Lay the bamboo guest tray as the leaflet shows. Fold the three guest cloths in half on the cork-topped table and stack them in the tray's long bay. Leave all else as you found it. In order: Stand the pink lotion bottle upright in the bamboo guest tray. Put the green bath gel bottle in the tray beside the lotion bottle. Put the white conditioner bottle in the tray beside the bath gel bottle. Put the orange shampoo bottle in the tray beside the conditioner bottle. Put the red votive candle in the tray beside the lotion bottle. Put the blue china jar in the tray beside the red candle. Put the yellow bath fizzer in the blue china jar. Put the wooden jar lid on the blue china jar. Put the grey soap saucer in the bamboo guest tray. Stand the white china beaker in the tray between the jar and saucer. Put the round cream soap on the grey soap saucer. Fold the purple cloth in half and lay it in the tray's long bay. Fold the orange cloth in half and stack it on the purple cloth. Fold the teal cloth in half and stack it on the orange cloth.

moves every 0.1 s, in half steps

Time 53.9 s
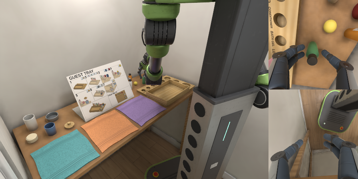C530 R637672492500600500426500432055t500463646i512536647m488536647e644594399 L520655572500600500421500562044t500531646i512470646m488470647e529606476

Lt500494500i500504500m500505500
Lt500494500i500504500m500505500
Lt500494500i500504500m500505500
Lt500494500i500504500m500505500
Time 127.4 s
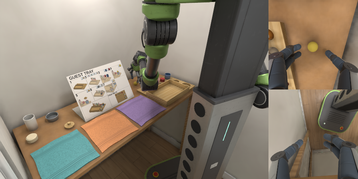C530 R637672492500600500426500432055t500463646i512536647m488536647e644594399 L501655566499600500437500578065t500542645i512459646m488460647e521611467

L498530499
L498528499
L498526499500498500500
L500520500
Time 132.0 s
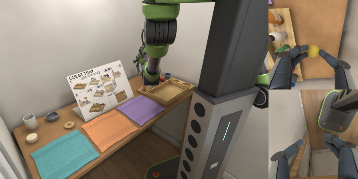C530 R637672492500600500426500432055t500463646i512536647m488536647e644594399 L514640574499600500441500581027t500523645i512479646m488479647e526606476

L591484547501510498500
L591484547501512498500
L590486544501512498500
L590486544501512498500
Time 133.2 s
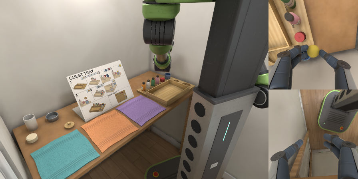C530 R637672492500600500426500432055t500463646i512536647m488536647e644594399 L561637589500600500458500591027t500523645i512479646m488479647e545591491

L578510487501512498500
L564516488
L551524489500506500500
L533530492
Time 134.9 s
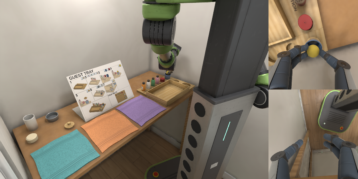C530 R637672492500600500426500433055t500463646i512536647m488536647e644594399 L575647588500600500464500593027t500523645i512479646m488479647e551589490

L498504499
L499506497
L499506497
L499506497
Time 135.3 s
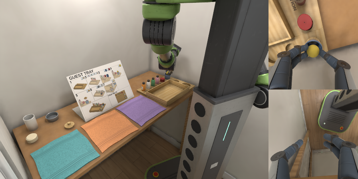C530 R637672492500600500426500432055t500463646i512536647m488536647e644594399 L575648588500600500464500593027t500523645i512479646m488479647e551589490

L499506497
L499506497
hold
Lt500494498i500504499
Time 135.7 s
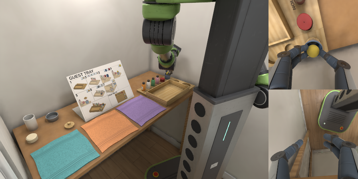C530 R637672492500600500426500432055t500463646i512536647m488536647e644594399 L575649588500600500464500593027t500523645i512479646m488479647e551589491

Lt500495499i500503500m500504499
hold
hold
Lt500497499i500502499m500502499
Lt500500499i500500499m500501500
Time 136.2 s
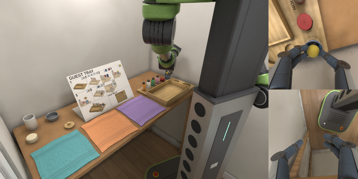C530 R637672492500600500426500432055t500463646i512536647m488536647e644594399 L575649588500600500464500593027t500523645i512479647m488479647e551589491

Lt500502500i500498500m500499500
Lt500503500i500497500m500497500
Lt500504500i500495500m500495500
Lt500506500i500493500m500492500
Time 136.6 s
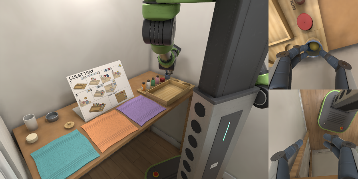C530 R637672492500600500426500432055t500463646i512536647m488536647e644594399 L575649588500600500464500593032t500526645i512477646m488478646e551589491

Li500493500m500492500
Lt500502501i500494501m500493501
Lm500494501
hold
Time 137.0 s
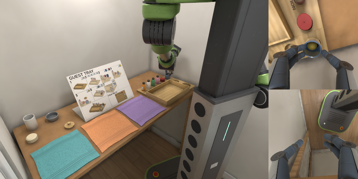C530 R637672492500600500426500432055t500463646i512536647m488536647e644594399 L575649588500600500464500593042t500530646i512471646m488471646e551588491

L498500496502502501500
hold
Lm500502500
Lm500503500
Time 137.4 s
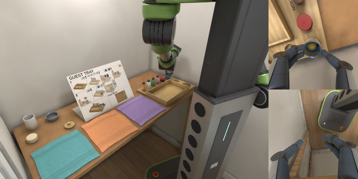C530 R637672492500600500426500433055t500463646i512536647m488536647e644594399 L575649588500600500465500594044t500530646i512470646m488468647e551589490

L499498497t500497500i500503501m500505500
L499488497t500496499i500502500m500502499
L499478497t500493498i500504499m500504499
L499462497t500491498i500506499m500506499
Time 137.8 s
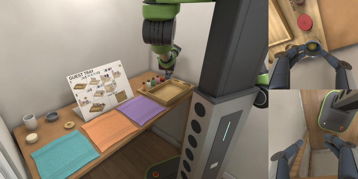C530 R637672492500600500426500432055t500463646i512536647m488536647e644594399 L575648588500600500465500594036t500526645i512473646m488472646e551589490

L499452494i500506499m500505499
L496440491t500504501i500499500m500500501
L492434483500498500500i500497501m500498501
L481436470500496500500i500497501
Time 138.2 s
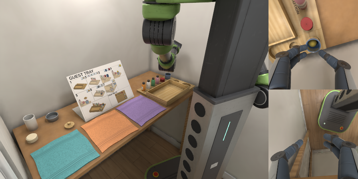C530 R637672492500600500426500432055t500463646i512536647m488536647e644594399 L575639587500600501464499593032t500524645i512475646m488475647e551590489

L470444453500494500500
L455460432498490499500
L444474416498488499500
L435488404498486499500
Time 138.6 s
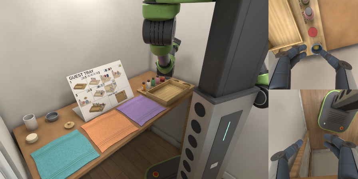C530 R637672492500600500426500432055t500463646i512536647m488536647e644594399 L569632578500600501460500592035t500527645i512474647m488474647e547598482

L429494398500486500500
L427498394500486500500
L426498391499486502500
L424498390499484502500
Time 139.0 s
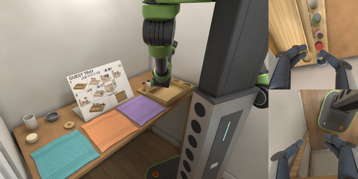C530 R637672492500600500426500433055t500463646i512536647m488536647e644594399 L557631561501600501453499588035t500527645i512474647m488474647e541609469

L423498392497484501500
L419498394498484499500
L418500396498482499500
L415500398499482502500
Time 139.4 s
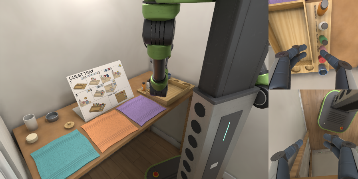C530 R637672492500600500426500432055t500463646i512536647m488536647e644594399 L545631544501600501445500584035t500527645i512474647m488474647e535616455

L412500402499480502500
L408500406499480502500
L407500407497480501500
L403502413499478502500
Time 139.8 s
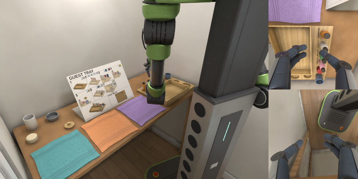C530 R637672492500600500426500432055t500463646i512536647m488536647e644594399 L530631528501600501436500577035t500527645i512474647m488474647e529621442

L401502416500478500500
L400502418500476500500
L398502418499476502500
L397502420499476502500
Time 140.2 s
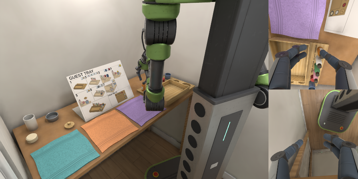C530 R637672492500600500426500432055t500463646i512536647m488536647e644594399 L513632515501600501427500568035t500527645i512474647m488474647e526623430

L398502421499476502500
L398502421499476502500
L398502421499476502500
L395502422499478502500
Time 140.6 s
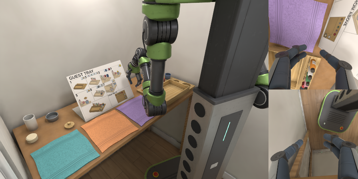C530 R637672492500600500426500432055t500463646i512536647m488536647e644594399 L497632502501600501418500557035t500527645i512474647m488474647e526623421

L395500422499476502500
L398502421500476500500
L398502421500476500500
L398502421499474502500
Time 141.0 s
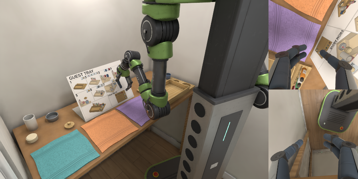C530 R637672492500600500426500432055t500463646i512536647m488536647e644594399 L480632489501600501411501546035t500527645i512474647m488474647e529623417

L398502421499474502500
L398502421499472502500
L397502420499470502500
L398502421499470502500
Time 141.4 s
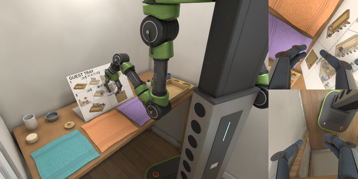C530 R637672492500600500426500432055t500463646i512536647m488536647e644594399 L463633476501600501405501532035t500527645i512474647m488474647e530623418

L398502421499468502500
L399502419497468501500
L398502418497466501500
L399502419499466502500
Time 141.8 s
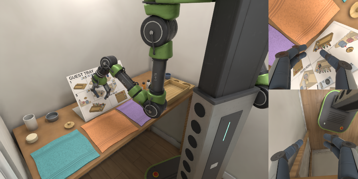C530 R637672492500600500426500432055t500463646i512536647m488536647e644594399 L446633463501600501401501514035t500527645i512474647m488474647e525623423

L399502419499466502500
L399502419499466502500
L399502419499466502500
L399506424499466502500
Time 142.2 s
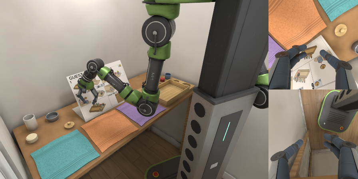C530 R637672492500600500426500432055t500463646i512536647m488536647e644594399 L429634450501600501400501495035t500527645i512474647m488474647e516622426

L400510429499466502500
L403520440497466501500
L410530452497468501500
L418538466499472502500
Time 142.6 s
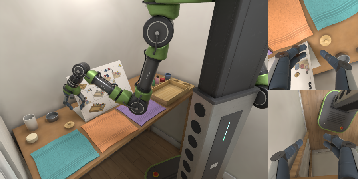C530 R637672492500600500426500432055t500463646i512536647m488536647e644594399 L413637440501600500403501476035t500527645i512474647m488474647e504620427

L430546476499476502500
L446550485499482502500
L461552490499486502500
L475550494
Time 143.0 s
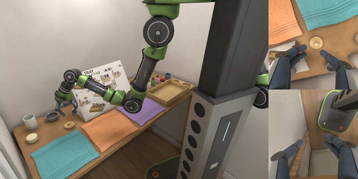C530 R637672492500600500426500432055t500463646i512536647m488536647e644594399 L403645436501600500407501464035t500527645i512474647m488474647e498619428

L486544496
L494536499
L497528501
L500518500
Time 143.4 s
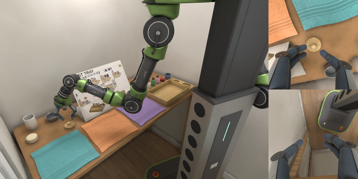C530 R637672492500600500426500432055t500463646i512536647m488536647e644594399 L400652436500600500407500463035t500527645i512474647m488474647e498619428

hold
hold
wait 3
L502498501
L503498502
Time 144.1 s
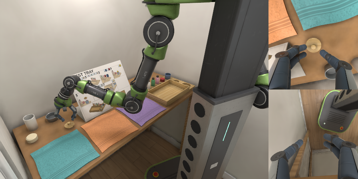C530 R637672492500600500426500432055t500463646i512536647m488536647e644594399 L400653436500600500407500463035t500527645i512474647m488474647e499619427

hold
L503498502
hold
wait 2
L501504498
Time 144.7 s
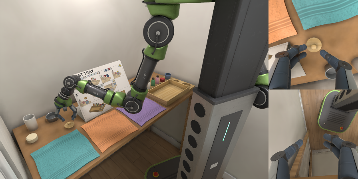C530 R637672492500600500426500432055t500463646i512536647m488536647e644594399 L400653436500600500407500463035t500527645i512474647m488474647e499619428

L499512497
L498522499
L497526498
L498528499
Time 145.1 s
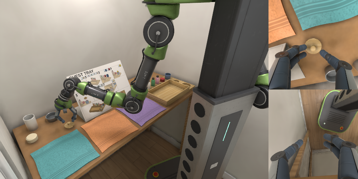C530 R637672492500600500426500432055t500463646i512536647m488536647e644594399 L400657436500600500407500463035t500527645i512474647m488474647e499619427

L499526497
L500522500
L502518501
L502510501
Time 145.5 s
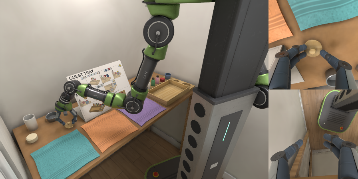C530 R637672492500600500426500432055t500463646i512536647m488536647e644594399 L400660436500600500407500463035t500527645i512474647m488474647e499619427

hold
hold
hold
Lt500496500i500504500m500505500
Li500505500
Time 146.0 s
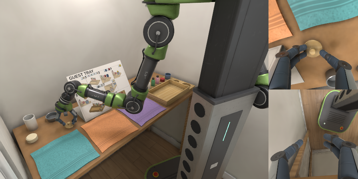C530 R637672492500600500426500432055t500463646i512536647m488536647e644594399 L400661436500600500407500463032t500525645i512476647m488476647e500619427

Lt500496500i500505500m500505500
Lt500496500i500505500m500505500
Lt500496500i500505500m500505500
Lt500496500i500505500m500505500
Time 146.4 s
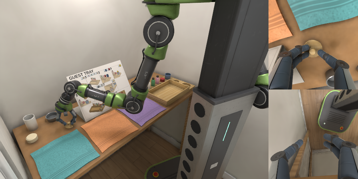C530 R637672492500600500426500432055t500463646i512536647m488536647e644594399 L400661436500600500407500463021t500520645i512482647m488482647e500619427

Lt500496500i500505500m500505500
Lt500496500i500505500m500505500
Lt500496500i500505500m500506500
Lt500496500i500505500m500506500
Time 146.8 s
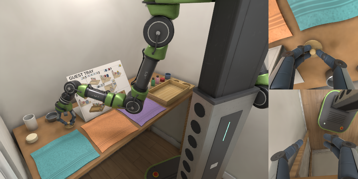C530 R637672492500600500426500432055t500463646i512536647m488536647e644594399 L400661436500600500407500463011t500516645i512487647m488488647e500619427

Lt500501500i500501500m500506500
Lt500499499i500502499m500501499
Lt500495498i500505498m500503498
Lt500492498i500505498m500503498
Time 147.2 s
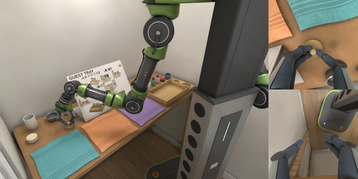C530 R637672492500600500426500432055t500463646i512536647m488536647e644594399 L400661436500600500407500463009t500515645i512488647m488490647e500619427

Lt500493498
Li500505498
Lt500495498
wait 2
L503488499t500494498i500506498m500504498
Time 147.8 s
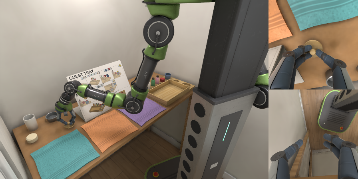C530 R637672492500600500426500432055t500463646i512536647m488536647e644594399 L400661436500600500407500463008t500515645i512488647m488490646e500619427

L503478499
L504464498
L504454498
L504446498
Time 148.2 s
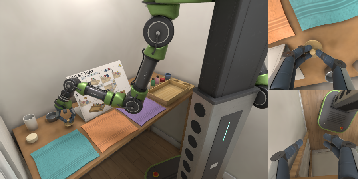C530 R637672492500600500426500432055t500463646i512536647m488536647e644594399 L400655436500600500407500463008t500515645i512488647m488490646e499619427

L507438497
L514430499500502500500t500493497i500507497
L525426506500504500500
L544430516500512500500m500505498
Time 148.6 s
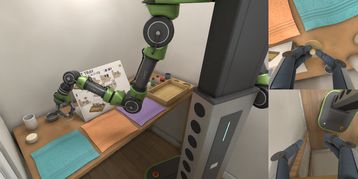C530 R637672492500600500426500432055t500463646i512536647m488536647e644594399 L402644436500600500407500464008t500514645i512488647m488490646e498619428

L565440524500518500500
L584452531500524500500
L598462539500528500500i500508497
L606468546501530498500
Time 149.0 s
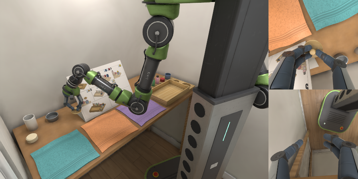C530 R637672492500600500426500432055t500463646i512536647m488536647e644594399 L415637441499600500403499477008t500514645i512488647m488490646e506621427

L609472553501532498500
L607478559501532498500
L603482566500534500500
L602486572500534500500
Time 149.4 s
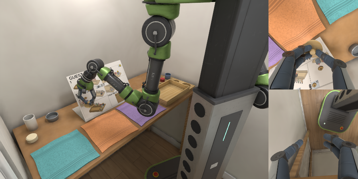C530 R637672492500600500426500432055t500463646i512536647m488536647e644594399 L433633451499600500400499495008t500514645i512488647m488490646e518622426

L597488576501534498500
L596490577501534498500
L595492579501534498500
L596494580501532498500
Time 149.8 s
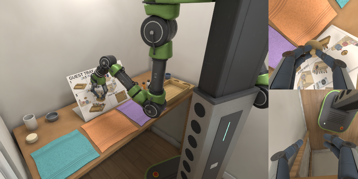C530 R637672492500600500426500432055t500463646i512536647m488536647e644594399 L448632464499600500401499515008t500514645i512488647m488490646e526623423

L596494580501532498500
L596494580501530498500
L595496579501530498500
L595496579501528498500
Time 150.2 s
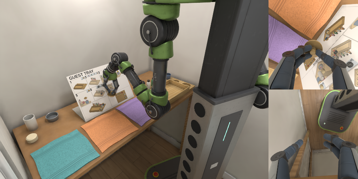C530 R637672492500600500426500432055t500463646i512536647m488536647e644594399 L464631477500600500405500532008t500514645i512488647m488490646e529623419

L596496577501528498500
L598496577500526500500
L598496577501526498500
L598496577501524498500
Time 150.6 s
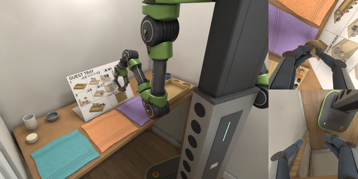C530 R637672492500600500426500432055t500463646i512536647m488536647e644594399 L480630490499600500411500546008t500514645i512488647m488490646e528623418

L599498575501524498500
L599498575501524498500
L599498575501522498500
L599498575501522498500
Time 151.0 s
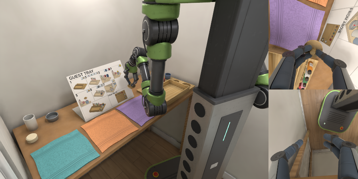C530 R637672492500600500426500432055t500463646i512536647m488536647e644594399 L496630502500600500418500557008t500514645i512488647m488490646e526623422

L599498575501522498500
L600498573501524498500
L600496573500524500500
L600496573501522498500
